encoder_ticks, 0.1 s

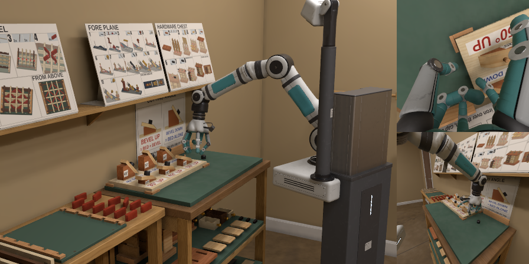R joints -22 29 89 13 61 -20, 590 266 892, -5 19 -98, 81 58 7, 52, tips 0 -29 147, 109 -35 131, 22 30 147, -22 30 147, 20 6 93. Torso joints 541. Base. Camera -1106 1687 1473, 74 -63 -22, -65 -76 0
1799,2383,3056,2191,2741,1818,52,0,-29,147,109,-35,131,22,30,147,-22,30,147,20,6,93,541,0,0,2048

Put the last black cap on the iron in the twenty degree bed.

1813,2391,3053,2114,2738,1777,53,0,-29,146,111,-36,129,21,30,146,-22,30,147,20,6,93,541,0,0,2048
